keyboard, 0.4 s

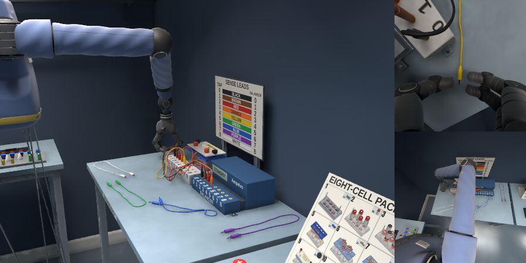R -169 644 2074, 1 100 3, -97 0 26, 22, tips 0 -23 158, 15 22 160, -15 22 160. Base. Camera 690, -1 25 97, 100 2 0

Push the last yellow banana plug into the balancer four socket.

> a3 f34 s8
